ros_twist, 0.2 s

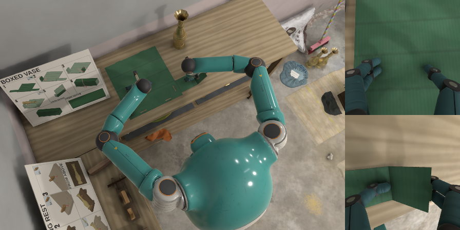R 526 -211 20, 8 -38 -92, -1 -92 38, 45, tips 0 -32 129, 12 31 130, -12 31 131. L 613 112 22, 43 0 -90, -10 -99 -4, 92, tips 0 55 146, 12 -54 147, -12 -54 146. Base. Camera 33 247 1325, 26 -16 -95, -47 -88 3

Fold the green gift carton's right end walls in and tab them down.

right_twist: {linear: {x: 0.003, y: 0.014, z: 0.030}, angular: {x: -0.71, y: -0.05, z: 0.03}}
right_gripper: {position: 0.045}
right_thumb: {thumb_x: 0.000, thumb_y: 0.000, thumb_z: 0.000}
right_index: {index_x: 0.000, index_y: 0.001, index_z: 0.005}
right_middle: {middle_x: 0.000, middle_y: 0.000, middle_z: 0.000}
left_twist: {linear: {x: 0.000, y: 0.000, z: 0.000}, angular: {x: 0.00, y: 0.00, z: 0.00}}
left_gripper: {position: 0.097}
left_thumb: {thumb_x: 0.000, thumb_y: 0.000, thumb_z: 0.000}
left_index: {index_x: 0.000, index_y: 0.000, index_z: 0.000}
left_middle: {middle_x: 0.000, middle_y: 0.000, middle_z: 0.000}
cmd_vel: {linear: {x: 0.000, y: 0.000}, angular: {z: 0.00}}
